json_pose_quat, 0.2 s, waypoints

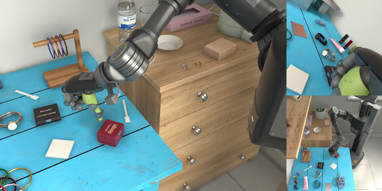R 547 39 106, 20 5 -98, 98 -4 20, 39, tips 16 -17 107, 22 37 87, 5 39 83, -12 36 79, -23 35 70. Camera 239 536 614, 19 -75 -64, -97 -25 0
{"arm": {"position": [0.547, 0.039, 0.106], "rotation": [0.051, 0.716, 0.690, 0.090], "gripper": 0.039, "thumb": [0.016, -0.017, 0.107], "index": [0.022, 0.037, 0.087], "middle": [0.005, 0.039, 0.083], "ring": [-0.012, 0.036, 0.079], "little": [-0.023, 0.035, 0.070]}}

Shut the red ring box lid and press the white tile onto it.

{"arm": {"position": [0.565, 0.055, 0.095], "rotation": [-0.006, 0.684, 0.726, 0.072], "thumb": [0.016, -0.018, 0.107], "index": [0.022, 0.037, 0.088], "ring": [-0.012, 0.036, 0.080]}}
